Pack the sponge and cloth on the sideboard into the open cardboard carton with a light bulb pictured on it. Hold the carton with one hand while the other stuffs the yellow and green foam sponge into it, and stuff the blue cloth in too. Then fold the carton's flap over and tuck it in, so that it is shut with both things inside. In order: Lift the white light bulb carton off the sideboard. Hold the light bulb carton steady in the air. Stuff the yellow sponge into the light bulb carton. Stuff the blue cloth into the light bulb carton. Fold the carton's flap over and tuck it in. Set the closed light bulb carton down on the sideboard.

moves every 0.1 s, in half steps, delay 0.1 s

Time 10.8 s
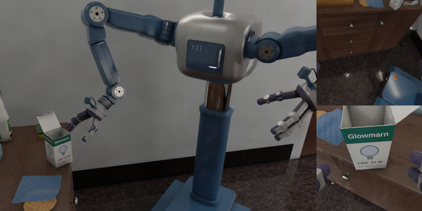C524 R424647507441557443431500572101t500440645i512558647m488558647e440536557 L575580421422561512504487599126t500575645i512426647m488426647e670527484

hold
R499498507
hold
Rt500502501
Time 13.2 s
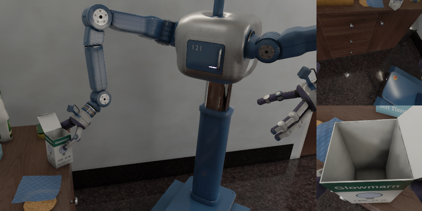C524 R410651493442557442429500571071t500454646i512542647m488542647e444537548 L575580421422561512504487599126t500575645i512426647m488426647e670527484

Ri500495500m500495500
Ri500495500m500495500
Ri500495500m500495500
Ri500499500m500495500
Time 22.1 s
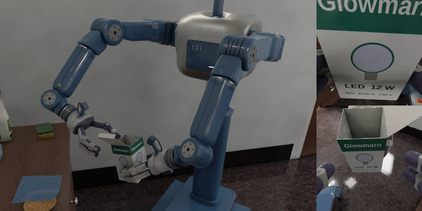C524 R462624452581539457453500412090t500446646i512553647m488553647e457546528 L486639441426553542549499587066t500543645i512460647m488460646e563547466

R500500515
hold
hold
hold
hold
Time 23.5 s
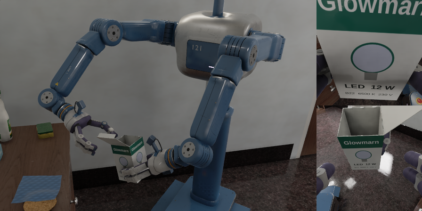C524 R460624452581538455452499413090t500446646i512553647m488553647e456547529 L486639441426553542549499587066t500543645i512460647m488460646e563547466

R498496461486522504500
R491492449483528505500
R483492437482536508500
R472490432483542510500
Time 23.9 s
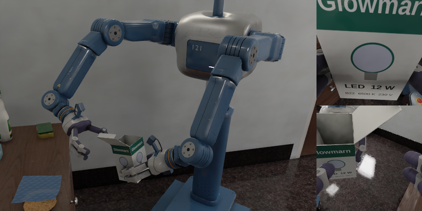C524 R457623441570535438437488423090t500446646i512553647m488553647e457547528 L486639441426553542549499587066t500543645i512460647m488460646e563547466

R464492433483548512500
R454498440489554514500
R444508448497558512500
R438520464504562514500
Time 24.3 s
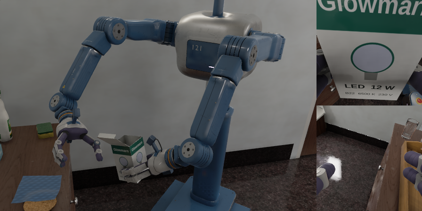C524 R447623425540533414416476452090t500446646i512553647m488553647e460545525 L486639441426553542549499587066t500543645i512460647m488460646e563547466

R434536485515564513500
R433552512526562510500
R432570543538560512500
R426582579551552517500
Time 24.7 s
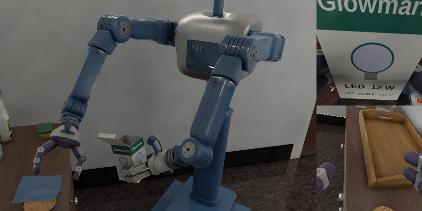C524 R430633423495547412405472490090t500446646i512553647m488553647e465542522 L486639441426553542549499587066t500543645i512460647m488460646e563547466

R420582612563536523500
R414572641569522527500
R402560659576512528500
R395546667578508529500
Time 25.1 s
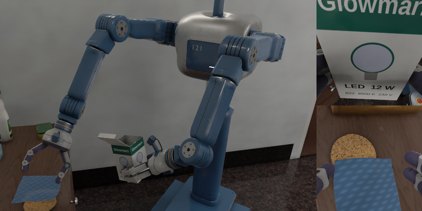C524 R409651446468578446409459495090t500446646i512553647m488553647e463542524 L486639441426553542549500587066t500543645i512460647m488460646e563547466

R407530676579506524500
R425516677574504515500
R440504671570502506500
R452494663567502499500
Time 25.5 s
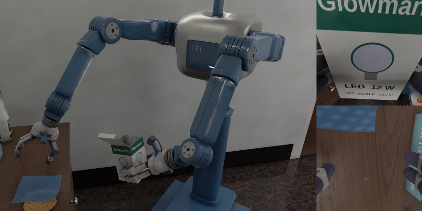C524 R389658482456590494414456472090t500446646i512553647m488553647e455545530 L486639441426553542549499587066t500543645i512460647m488460646e563547466

R465486653563504494500
R476480639557504490500
R486476626551504486500
R494474605542504486500
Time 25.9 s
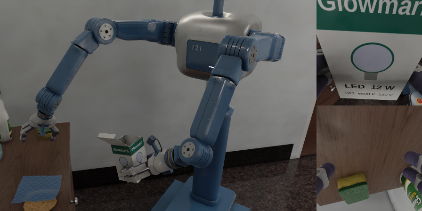C524 R382657509462588529412475459090t500446646i512553647m488553647e449547536 L486639441426553542549499587066t500543645i512460647m488460646e563547466

R498474590535504489500
R502476574528504490500
R504480557520504491500
R504486540514504496500
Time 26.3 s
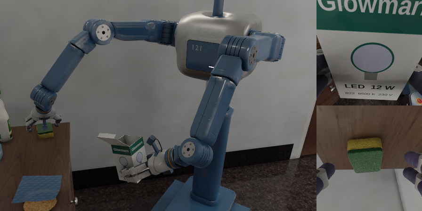C524 R381652529473581553410497457090t500446646i512553647m488553647e446549540 L486639441426553542549499587066t500543645i512460647m488460646e563547466

R503490523
R503492512503500501500
hold
hold
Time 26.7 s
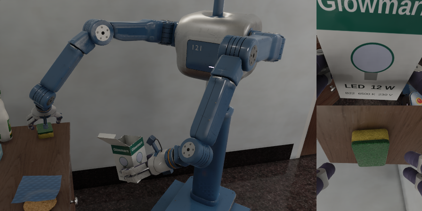C524 R382651531474579556409500458090t500446646i512553647m488553647e446549541 L486639441426553542549499587066t500543645i512460647m488460646e563547466

hold
R503496512t500501500i500499500m500499500
R498512521t500505500i500495500m500495500
R494530531501500502500
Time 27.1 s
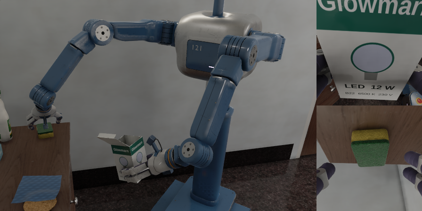C524 R381652532474579556409500458089t500446646i512552647m488553647e446550541 L486639441426553542549499587066t500543645i512460647m488460646e563547466

R491542535501498502500
R493546534t500499500i500499500m500499500
R498540529t500502500i500497500m500496500
R500526524t500498500i500499500m500499500
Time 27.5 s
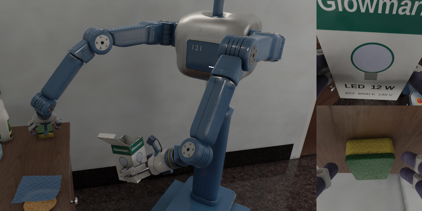C524 R379663537474579556410500457082t500450646i512548647m488549647e445558541 L486639441427554542549499587066t500543645i512460647m488460646e563547466

R502510519t500503500i500496500m500495500
R506498513t500501500i500501500m500501500
Ri500501500m500501500
hold
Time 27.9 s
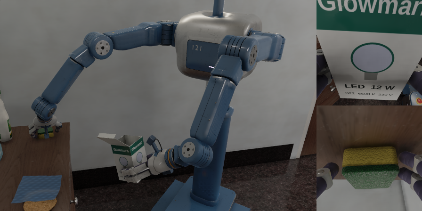C524 R378666538474579556410500457078t500451646i512546647m488546647e445563542 L486639441426553542549500587066t500543645i512460647m488460646e563547466

Rt500505500i500494500m500494500
Rt500512500i500488500m500488500
Ri500488500m500488500
Rt500511500i500488500m500488500
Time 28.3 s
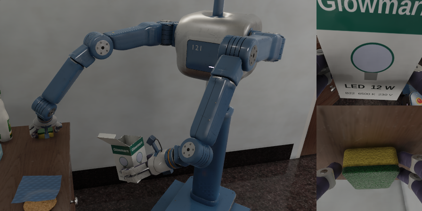C524 R378666538474579556410500457064t500458646i512540647m488540647e445563542 L486639441426553542549499587066t500543645i512460647m488460646e563547466

Rt500511500i500488500m500488500
Rt500512500i500488500m500488500
Rt500500499i500487500m500488500
Rt500505499i500496499m500496499
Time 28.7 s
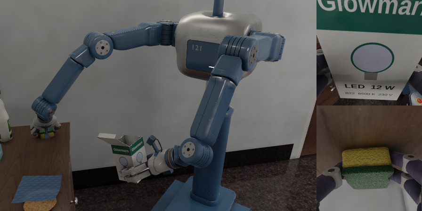C524 R378666538474579556410500457049t500465646i512531647m488531647e445563542 L486639441426553542549499587066t500543645i512460647m488460646e563547466

Rt500511497i500493498m500493498
Rt500519496i500491497m500491497
hold
Ri500491498m500491498
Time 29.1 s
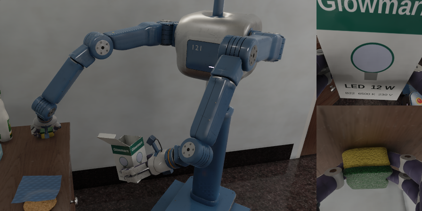C524 R378666538474579556410500457042t500469645i512527647m488528646e445563542 L486639441426553542549499587066t500543645i512460647m488460646e563547466

Rt500511498i500491498m500491498
Ri500491498m500491498
Rt500510498m500491498
R505488511t500510497i500491498m500490498
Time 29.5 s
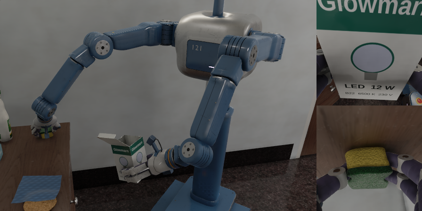C524 R378666538474579556410500457033t500474645i512524646m488525646e445563542 L486639441426553542549499587066t500543645i512460647m488460646e563547466

R506470508t500510497
R509448505t500510497i500491498
R514432496499500498500t500510497m500491498
R524422485496498491500t500511497
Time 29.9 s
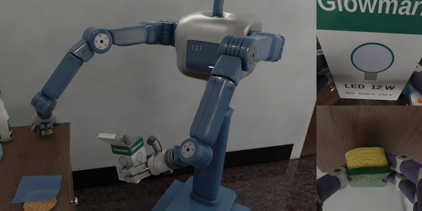C524 R379660537474579555410500457030t500475644i512522646m488523646e444557542 L486640441427553542549499587066t500543645i512460647m488460646e563547466

R545422467488496479500
R564428452484494468500i500492498
R574434441477494462500
R579438437470492461500
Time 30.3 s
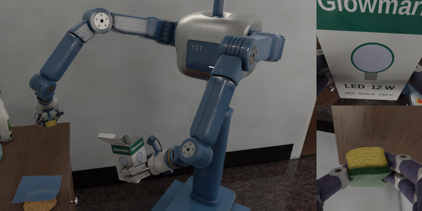C524 R390645526487588545413512452028t500476644i512521646m488522646e445540545 L486639441426553542549499587066t500543645i512460647m488460646e563547466

R583442435464492459500m500491498
R583446435464490459500
R582450433461490461500i500492498
R583450431459490461500
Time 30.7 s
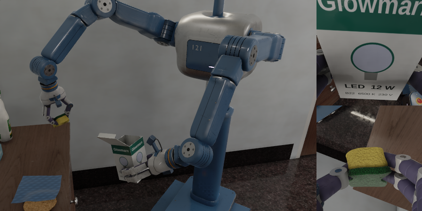C524 R408633510512597521423522441028t500476644i512521646m488521646e447527548 L486639441426553542549499587066t500543645i512460647m488460646e563547466

R583450431457490462500
R583450431456490465500
R581448431457490467500
R580448434458490468500
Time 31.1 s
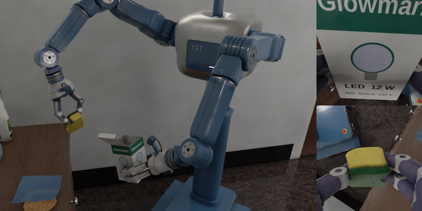C524 R427622492537593492434520427028t500476644i512521646m488521646e449519551 L486639441426553542549499587066t500543645i512460647m488460646e563547466

R583446435456492469500
R583444435457492471500
R581444436456492474500
R583442435456492474500
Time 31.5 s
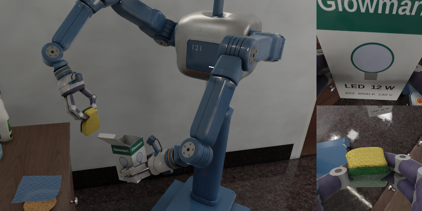C524 R443612478554579472442510419028t500476644i512521646m488521646e452515551 L486639441426553542549499587066t500543645i512460647m488460646e563547466

R582442433456494476500
R582446433455496478500
R579456437459498481500
R571466442463498486500
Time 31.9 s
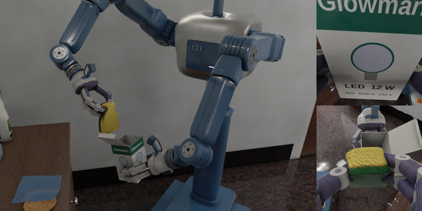C524 R461599463568556453448493415028t500476644i512521646m488521646e458512546 L486639441427554542549499587066t500543645i512460647m488460646e563547466

R553480457472500491500
R534490472482500495500
R517496488489500496500
R504498500
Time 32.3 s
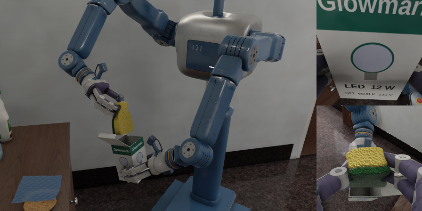C524 R473594452572541444448479417028t500476644i512521646m488521646e464512539 L486639441426553542549499587066t500543645i512460647m488460646e563547466

hold
hold
R502498504
hold
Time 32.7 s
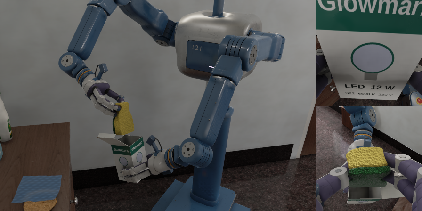C524 R473594451573539443448478418028t500476644i512521646m488521646e464513538 L486639441426554542549500587066t500543645i512460647m488460646e563547466

R501506502
R503516501
R504522500502502499500
R504524500
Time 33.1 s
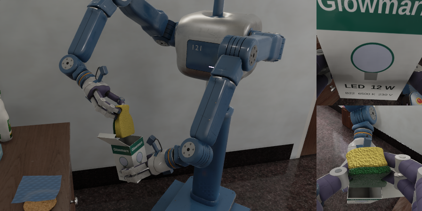C524 R473596451573539443448478418028t500476644i512521646m488521646e464514537 L486639441426553542549500587066t500543645i512460647m488460646e563547466

R503522501502502499500
R504516505504500498500
R503512507505498498500
R502512504508498494500
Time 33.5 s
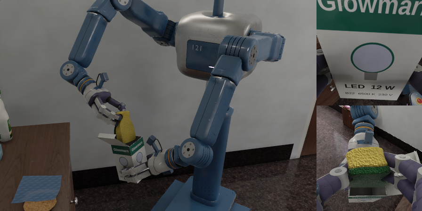C524 R474601451573540444447481417028t500476644i512521646m488521646e463517535 L486639441426553542549499587066t500543645i512460647m488460646e563547466

R499514498512498493500
R495514493513496494500
R495516493512496493500
R496520495514498492500
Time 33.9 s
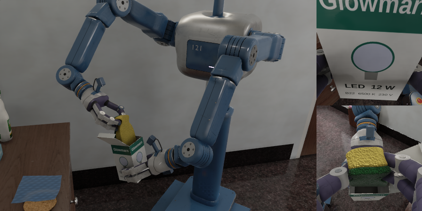C524 R474604450576540449449490415028t500476644i512521646m488521646e463522532 L486639441426554542549500587066t500543645i512460647m488460646e563547466

R495522498513498494500
R495522498509498496500
R497518499507498497500
hold
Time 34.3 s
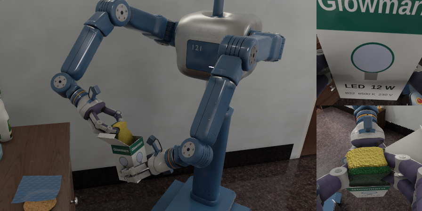C524 R472610448580541455451501413028t500476644i512521646m488521646e463529528 L486639441426554542549500587066t500543645i512460647m488460646e563547466

hold
hold
hold
hold
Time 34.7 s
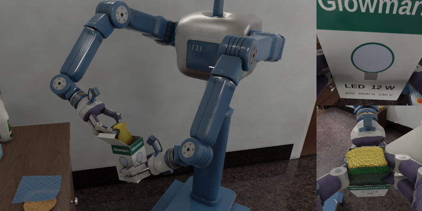C524 R472610448580541456451502413028t500476644i512521646m488521646e463531527 L486639441426553542549500587066t500543645i512460647m488460646e563547466

R500498504
hold
hold
hold
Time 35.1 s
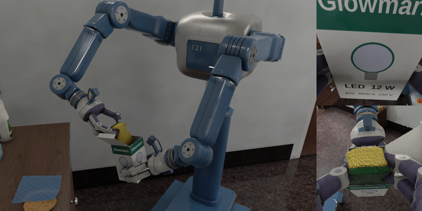C524 R472610448580541456451502413028t500476644i512521646m488521646e463531527 L486639441426553542549499587066t500543645i512460647m488460646e563547466

Rt500508498i500495498m500495498
Rt500496500i500506500m500506500
Rt500483502i500519501m500519501
Rt500479501i500522500m500521500
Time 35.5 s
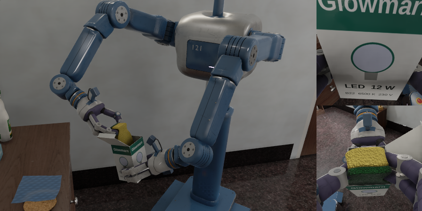C524 R472610448580541456451502413037t500472645i512526647m488526647e463531527 L486639441426553542549499587066t500543645i512460647m488460646e563547466

Rt500482499i500519499m500519499
Rt500489499i500511499m500510499
Rt500497500i500504500m500507500
Rt500501500i500499500m500505500 L503496507501502502500
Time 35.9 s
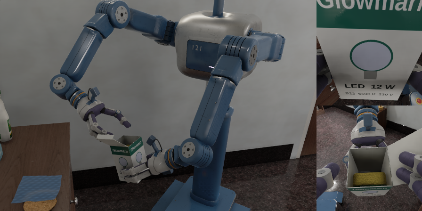C524 R472610448580541456451502413076t500452645i512546646m488544646e463531527 L486639441426554542549499587066t500543645i512460647m488460646e563547466

hold
hold
Rt500501500m500504500
hold
hold
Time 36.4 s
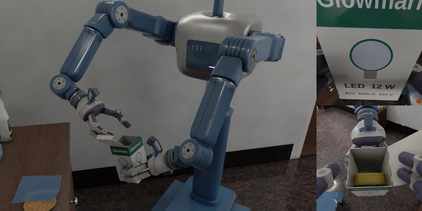C524 R472610448580541456451502413075t500453645i512545646m488545647e463531527 L486640441427553542549498587066t500543645i512460647m488460646e563548466

hold
R502496505m500504500
R501494508
R501490508499502498500
R501490508
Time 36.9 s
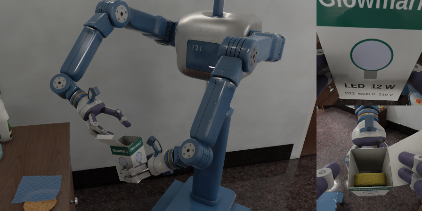C524 R472610448580541456451502413075t500454645i512545646m488547647e463530528 L486640441427553542549499587066t500543645i512460647m488460646e563548466

R501492508498500501500
Rm500499500
Rm500497500
hold
hold
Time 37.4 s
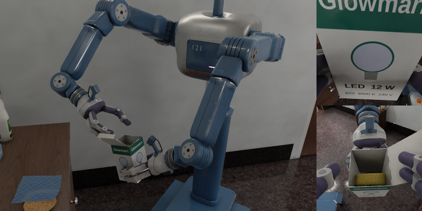C524 R472609449580540455451502413075t500454645i512545646m488547647e462529528 L486640441427553542550499587066t500543645i512460647m488460646e563548466

R487490519t500488500i500512500m500511500
R472484534t500480500i500520500m500519500
R455484546500504500500 L501494508
R445488548497508499500
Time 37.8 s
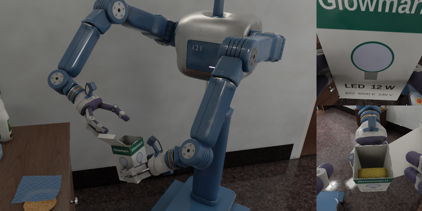C524 R468607453580540455450502413101t500440646i512559647m488559647e460528531 L486640441427553542550499587066t500543645i512460647m488460646e563548466

R439512536496520500500
R436538518496532500500
R429560507493546499500
R421574504491556500500
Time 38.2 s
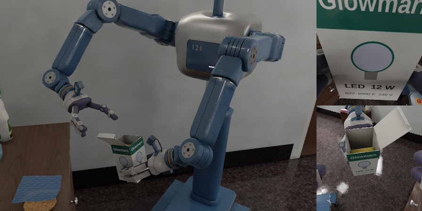C524 R454612458570537440435499424113t500434645i512565646m488564647e452529540 L486639441427553542550499587066t500543645i512460647m488460646e563548466

R417578504492560501500
R415578505494562501500
R416578507495562502500
R416576509495562504500 L503496507500500500500
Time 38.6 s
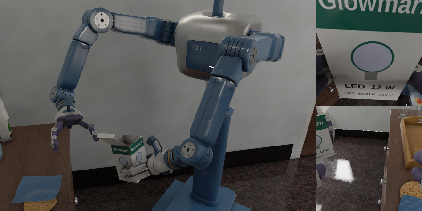C524 R434629458537533413409496459114t500434645i512565646m488565647e445539544 L486639441427553542550499587066t500543645i512460647m488460646e563548466

R416578509497564503500
R419574510497562503500
R426568511498558505500
R437554510498550505500
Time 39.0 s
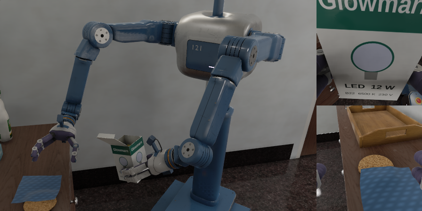C524 R414647459494531405400494504114t500434645i512565646m488565647e445552542 L486639441427553542549499587066t500543645i512460647m488460646e563547466

R456540509497538503500
R475524507499526503500
R489510505501514502500
hold
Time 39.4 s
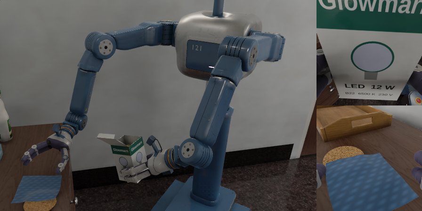C524 R404655460471530409404492528114t500434645i512565646m488565647e448561537 L486639441427553542549499587066t500543645i512460647m488460646e563547466

hold
hold
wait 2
R499514492
R496532480499500503500
